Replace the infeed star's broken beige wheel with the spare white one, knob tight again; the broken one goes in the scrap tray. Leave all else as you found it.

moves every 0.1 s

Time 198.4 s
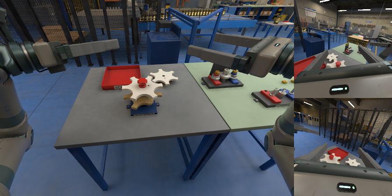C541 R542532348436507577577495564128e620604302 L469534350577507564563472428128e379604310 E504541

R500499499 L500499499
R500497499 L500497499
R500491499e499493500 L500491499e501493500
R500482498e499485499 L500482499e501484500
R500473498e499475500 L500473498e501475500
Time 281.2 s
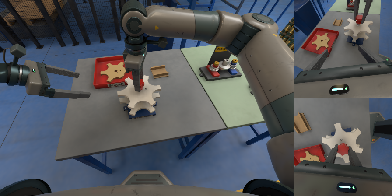C553 R492605343500600500480500402042e576548340 L434598340561568542557500418128e334555250 E500553

R501510500
R501510499
hold
hold
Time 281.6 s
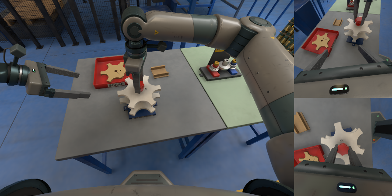C553 R491608343500600501480501402042e576550340 L434598340561568542557500418128e334555250 E500553

hold
R501501499499523500500
R501501499499547500500e500498500
R501501499499566500500
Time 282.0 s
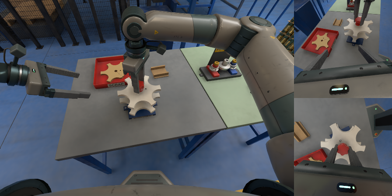C553 R491608343500600500454501411042e576549340 L434598340561568542557500418128e334555250 E500553

R502501499500574500500
R502501499500577500500
R502501499500578501500
R502501499500578501500
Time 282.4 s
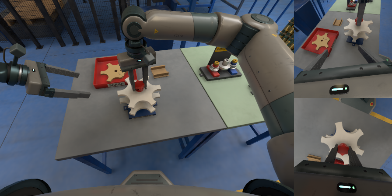C553 R492608343501600500404501473042e576548340 L434598340561568542557500418128e334555250 E500553

R502501499500577500500
R502501499500577500500 L502499499
R502501499500577500500
R502501499501578500500e500496500
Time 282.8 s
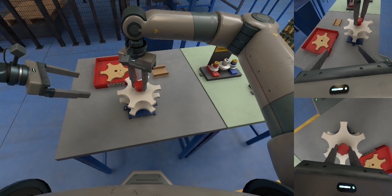C553 R492608343500600500416501554042e576547340 L434598340561568542557500418128e334555250 E500553

R502501499501578500500
R502501499501578500500
R502501499501578500500
R502501499501578500500
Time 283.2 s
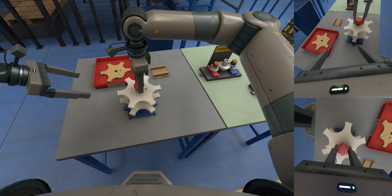C553 R492608343500600499484501599042e577546340 L434599340561568542557500418128e334555250 E500553

R502501499501578500500e499495500
R502501499501578500500
R502501499501578499500
R502501499500577499500
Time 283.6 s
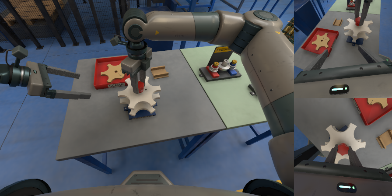C553 R492609343500600500563501578042e577546340 L434600340561568542557500418128e334555250 E500553

R502501499500577499500e498493499
R502501499500577499500 Le500505502
R502501499500578499500
R501501499500578499500
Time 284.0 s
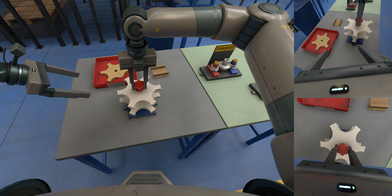C553 R492608343499600500600501505042e577542340 L434598340561568542557500418128e334555250 E500553

R501501499500578499500
R501501499500578499500
R501501499500578499500
R501501499499577499500
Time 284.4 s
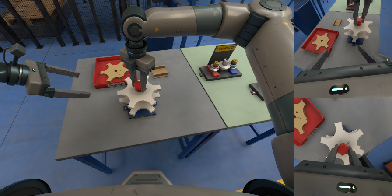C553 R491608343500600500570501429042e577540340 L434598340561568542557500418128e334555250 E500553

R501501499499561500500
R502501499499538500500
hold
hold
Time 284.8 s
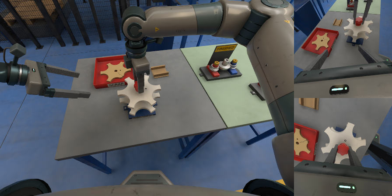C553 R491608343500600501534501406042e577538340 L434598340561568542557500418128e334555250 E500553

hold
hold
R501501498499500500520
hold
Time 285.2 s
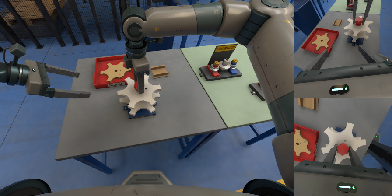C553 R492608343500600500533500406061e577538339 L434598340561568542557500418128e334555250 E500553

hold
R501499499
R501499499500493500500
R501498499500473500500
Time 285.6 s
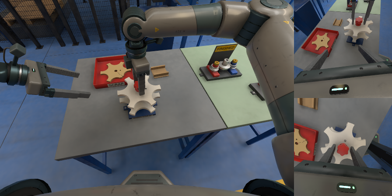C553 R491608343500600500537500407062e577539339 L434598340561568542557500418128e334555250 E500553

R502497499500451500500
R502497499500434500500
R501498499500427500500
R501499499500425500500
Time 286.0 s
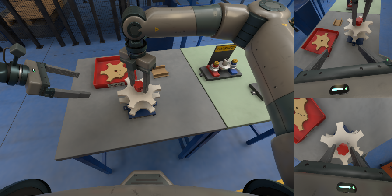C553 R492608343500600500587499451062e577540340 L434598340561568542557500418128e334555250 E500553

R501500499500424500500
R501499499500424501500
R501499499500424501500
R501499499500424500500
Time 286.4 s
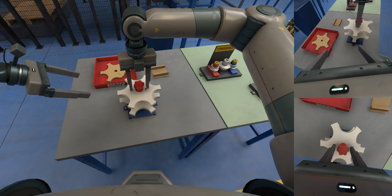C553 R492608343500600500595500531062e577543340 L434598340561568542557500418128e334555250 E500553

R501499499500424500500
R501499499500424500500e500503500
R501500499500424500500 Le500500502
R501500499500424500500
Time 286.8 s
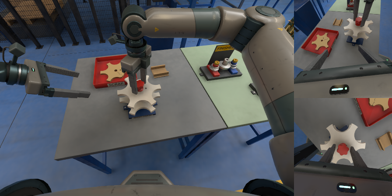C553 R492607343501600500541500591062e576544340 L434598340561568542557500418128e334555250 E500553

R501499499500424500500
R501499499500424501500
R501499499500424500500
R501499499500424500500
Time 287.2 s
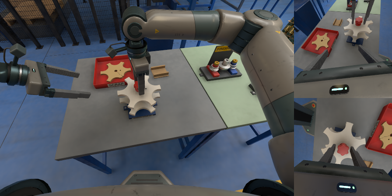C553 R492608343500600500460500592062e577545340 L434598340561568542557500418128e334554250 E500553

R501499499500424500500
R501499498499424500500
R501499499499425500500
R501500499500425500500
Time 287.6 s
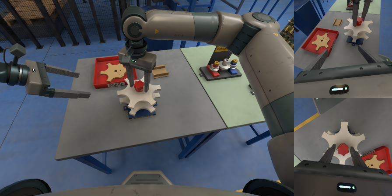C553 R492608343500600500405500533062e576547340 L434598340561568542557500418128e334554250 E500553

R501500499500424500500
R501499499500424500500
R501499499500424500500
R501499499500428500500
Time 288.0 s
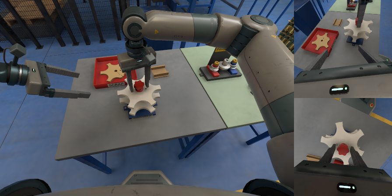C553 R492608343500600500412500452062e576549340 L434598340561568542557500418128e334554250 E500553

R501499499500447500500
R501499499500469500500
hold
hold
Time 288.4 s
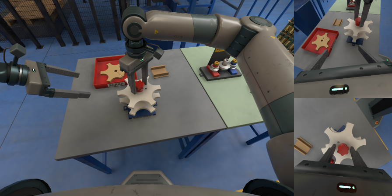C553 R492608343500600500435500424062e576549340 L434598340561568542557500418128e334554250 E500553

hold
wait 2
R501499498500500500460
R501499498500500500460
R501499499500500500460
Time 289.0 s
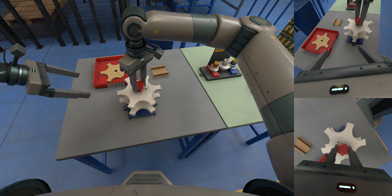C553 R492608343501600500435500424042e576549340 L434598340561568542557500418128e334554250 E500553

R501499499500500500490
R501499499500513500490
R501499499501535500490
R501499499501556501500
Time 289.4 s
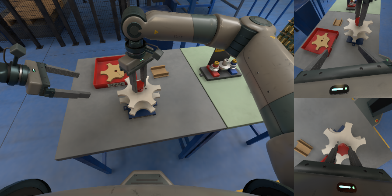C553 R492608343500600500427500432042e576549340 L434598340561568542557500418128e334554250 E500553

R501499499501568501500e500496500
R501499499501573500500 Le501502502
R501499499501575500500e499495500
R501499499501576500500
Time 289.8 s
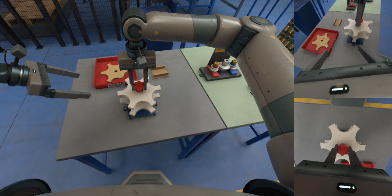C553 R491608343500600500400500502042e576549340 L434599340560568542557500418128e334555250 E500553

R501499499501576500500
R502499499501576500500
R502499499501576500500
R502499499501576500500e498495500
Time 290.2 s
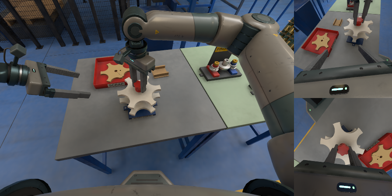C553 R491608343500600500434500575042e577548340 L434598340561568542557500418128e334555250 E500553

R502499499500577499500
R502499499500577499500
R502499499500576499500
R502499498500576499500e497494500
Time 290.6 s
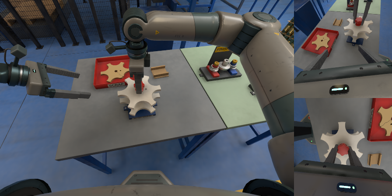C553 R491609343499600500511500599042e577547340 L434599340561568542557500418128e334555250 E500553

R502499498500576499500
R502499498500576500500
R502499498500576500500
R502499498500576500500
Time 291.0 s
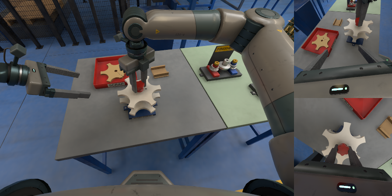C553 R492608343500600500581500559042e577544340 L434598340561568542557500418128e334555250 E500553

R502499498499576500500
R502499498499576500500e497493500
R502499498499576500500
R501499498500576500500
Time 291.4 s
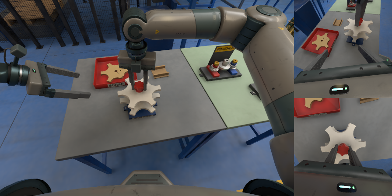C553 R492609343500600501598500480042e577543340 L434599340561568542557500418128e334555250 E500553

R501499498500576500500
R501499498500577500500
R501499498500568500500
R501499498500547500500
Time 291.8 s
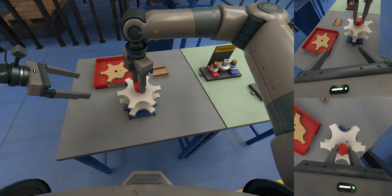C553 R492609343500600500553500415042e577541340 L434599340561568542557500418128e334555250 E500553

hold
hold
hold
hold
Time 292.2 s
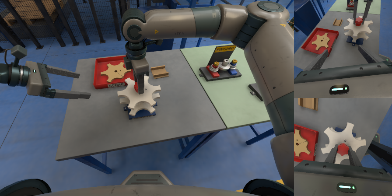C553 R492609343500600500533500406042e576541340 L434599340561568542557500418128e334555250 E500553

R501499498500500501520
hold
hold
R501499499500500500500
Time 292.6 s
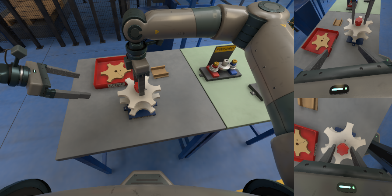C553 R492609343500600500533500406062e577541340 L434599340561568542557500418128e334555250 E500553

R501499500500499500500
R501499500500481500500
R501499499500459500500
R502499499500439500500
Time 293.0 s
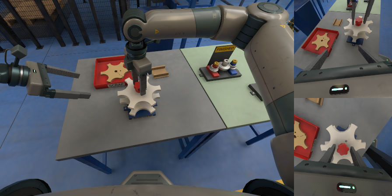C553 R492609343500600500555500416062e577541340 L434599340561568542557500418128e334555250 E500553

R502499499500429500500
R501499499500426500500
R501499499500425500500
R500499499500424500500
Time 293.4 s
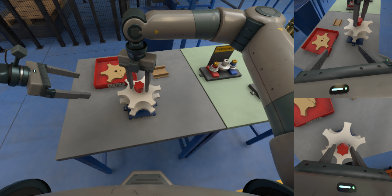C553 R492609343500600500598500482062e577543340 L434599340561568542557500418128e334555250 E500553

R501500499500424500500e500502500
R501500499500424500500
R501499499500424500500
R501499499500424500500
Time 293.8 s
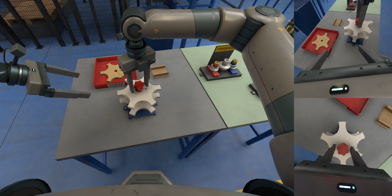C553 R492608343501600500580500560062e576543340 L434598340561568542557500418128e334555250 E500553

R501499499500424501500
R501499499500424501500
R501499499500424501500
R501499499500424500500
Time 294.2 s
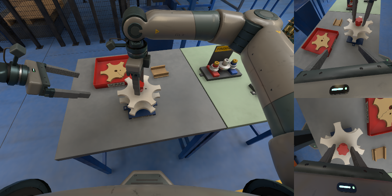C553 R492608343500600500509500600062e577545340 L434598340561568542557500418128e334555250 E500553

R501499498500424500500
R501499498500424500500
R501499499500424500500
R501499499500424500500
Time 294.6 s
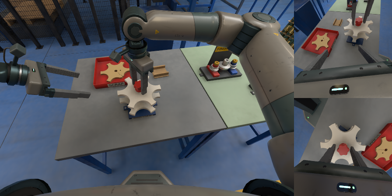C553 R492608343500600500433500574062e577547340 L434598340561568542557500418128e334555250 E500553

R501499499500424500500
R501500499500424500500
R501499499500424500500
R501499499500424500500e500500500
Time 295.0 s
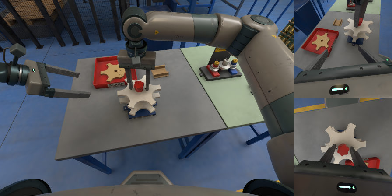C553 R492608343500600500400500500062e576549340 L434598340561568542557500418128e334555250 E500553

R501499499500424500500
R501499499500425500500
R501499499500439500500
R501499499500461500500
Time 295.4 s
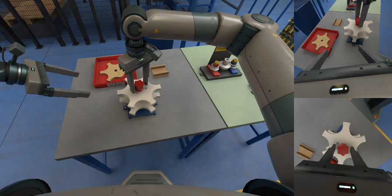C553 R492607343500600500428500431062e576548340 L434597340561568542557500418128e334555250 E500553

hold
hold
hold
hold
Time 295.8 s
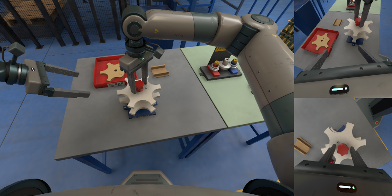C553 R492607343500600500435500424062e576548340 L434597340561568542557500418128e334555250 E500553

R501499499501500500460
R501499499501500500460
R501499499500500500460
R501499499500500501490
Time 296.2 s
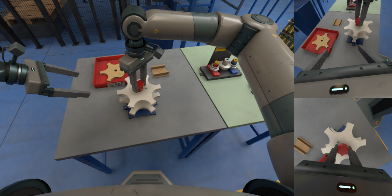C553 R492607343500600500435500424042e576548340 L434597340561568542557500418128e334555250 E500553

R501499499500505501490
R501499499500525501490
R501499499500547501500
R501499499500565501500
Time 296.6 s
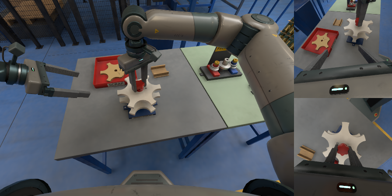C553 R492607343500600500416500446042e576548340 L434597340561568542557500418128e334555250 E500553

R501499499500572501500
R501499499500575501500
R501499499501576501500
R501499499501576500500
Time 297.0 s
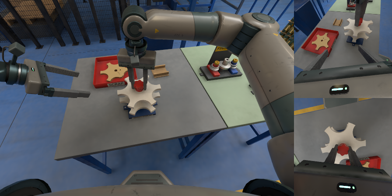C553 R492607343500600500403500524042e576547340 L434597340561568542557500418128e334555250 E500553

R501499499501576500500
R501499499501576500500
R502499499501576500500
R502499499501576500500
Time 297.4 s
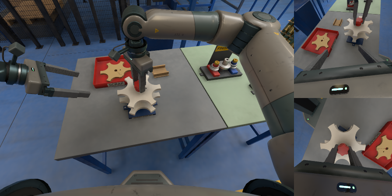C553 R491607343500600500453500588042e576547340 L434597340561568542557500418128e334555250 E500553

R502499499501576500500e499494500
R502499499501576500500
R502499499500576500500
R502499498500576500500
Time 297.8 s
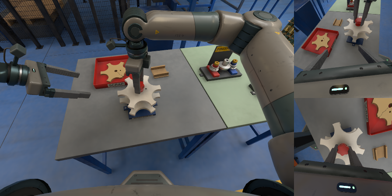C553 R491609343500600500533500594042e577546340 L434598340561568542557500418128e334555250 E500553

R502499498500576500500
R502499498500576500500
R502499498500576500500e498494500
R502499498500576500500
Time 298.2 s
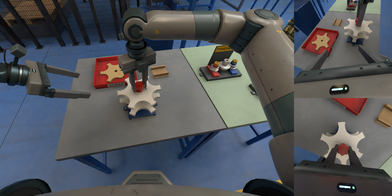C553 R492609343500600500592500540042e577545340 L434599340561568542557500418128e334555250 E500553

R502499498500576500500
R502499498500576500500
R501499498500576500500
R501499498500576500500e499492499
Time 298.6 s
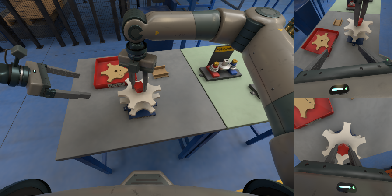C553 R492609343500600500591500459042e577544340 L434599340561568542557500418128e334555250 E500553

R501499498500576500500
R501499498500574500500
R501499498500556500500
hold
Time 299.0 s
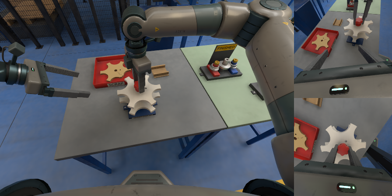C553 R492608343500600500540500408042e577539339 L434597340561568542557500418128e334554250 E500553

R501499498500514500500
hold
hold
hold
hold
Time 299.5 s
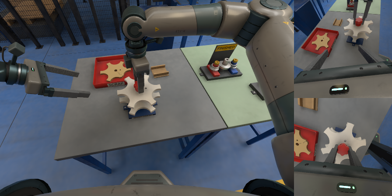C553 R492608343500600500533500406042e577539339 L434597340561568542557500418128e334554250 E500553

R501499498500500500520
hold
hold
hold
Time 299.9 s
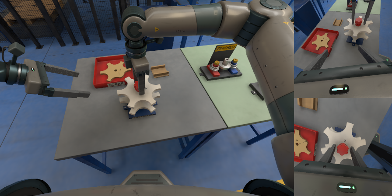C553 R492608343500600500533500406062e577539340 L434597340561568542557500418128e334555250 E500553

R501499500500489500500
R501499499500467500500
R501499499500446500500
R501499499500432500500
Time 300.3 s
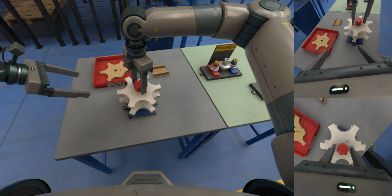C553 R492608343500600500564500423062e577540340 L434597340561568542557500418128e334555250 E500553

R501499499500427500500
R501499499500425500500
R501500499500424500500
R501500499500424500500
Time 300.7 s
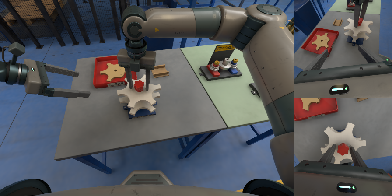C553 R492608343500600500600500494062e577542340 L434597340561568542557500418128e334555250 E500553

R501499499500424500500e499504501
R501499499500424500500
R501499499500424500500
R501500498500424500500
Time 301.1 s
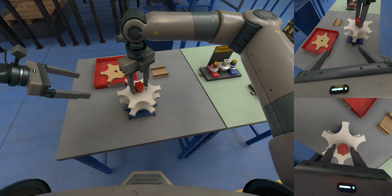C553 R492610343500600500571500570062e576545340 L434599340561568542557500418128e334555250 E500553

R501499499500424500500
R501499499500424500500
R501499499500424500500
R501499499500424500500
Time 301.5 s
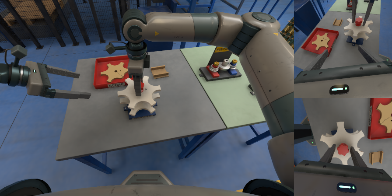C553 R492609343500600500496500600062e576547340 L434599340561568542557500418128e334555250 E500553

R501499499500424500500
R501499499500424500500
R501499499500424500500
R501499499500424500500
